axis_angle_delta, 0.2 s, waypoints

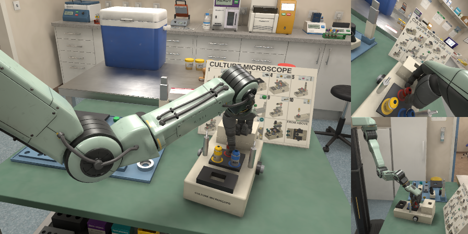R 472 -555 121, 1 -1 -100, 91 -42 1, 6, tips 12 39 149, 28 73 151, 9 54 83, -13 50 75. Camera -233 -367 561, 89 -2 -45, -1 -100 3

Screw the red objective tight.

position: 0.0 0.0 0.0; rotation: 0.89 -0.46 0.00 0.5; gripper: 0.0; thumb: 0.9 0.1 -0.1; index: -0.7 -0.1 -0.1; middle: 0.0 0.0 0.0; ring: 0.0 0.0 -0.1
